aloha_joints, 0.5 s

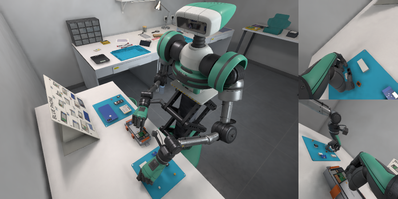R joints 2 13 -30 120 18 -37 -9, 455 44 860, 44 37 -82, 63 53 58, 0, tips 21 45 80, 18 46 124, 6 44 74, -10 40 66, -22 39 60. L joints 19 24 -10 103 18 -71 13, 550 250 804, 3 0 -100, -100 3 -3, 17, tips 17 -24 107, 17 -70 108, 6 -43 74, -9 -40 66, -21 -39 60. Torso joints 252. Base. Camera 719 471 1527, -45 -60 -66, -81 59 2
[0.325, 0.426, -0.175, 1.790, 0.322, -1.238, 0.233, 0.18, 0.017, -0.024, 0.107, 0.017, -0.070, 0.108, 0.006, -0.043, 0.074, -0.009, -0.040, 0.066, -0.021, -0.039, 0.060, 0.041, 0.229, -0.528, 2.088, 0.315, -0.648, -0.149, 0.00, 0.021, 0.045, 0.080, 0.018, 0.046, 0.124, 0.006, 0.044, 0.074, -0.010, 0.040, 0.066, -0.022, 0.039, 0.060, 0.252, 0.000, 0.000, 0.000]

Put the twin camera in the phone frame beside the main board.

[0.320, 0.424, -0.176, 1.784, 0.318, -1.227, 0.233, 0.13, 0.017, -0.027, 0.107, 0.017, -0.065, 0.108, 0.006, -0.043, 0.074, -0.009, -0.040, 0.067, -0.021, -0.039, 0.060, 0.039, 0.229, -0.527, 2.096, 0.313, -0.657, -0.147, 0.00, 0.021, 0.045, 0.080, 0.017, 0.046, 0.124, 0.006, 0.044, 0.074, -0.010, 0.040, 0.066, -0.022, 0.039, 0.059, 0.252, 0.000, 0.000, 0.000]
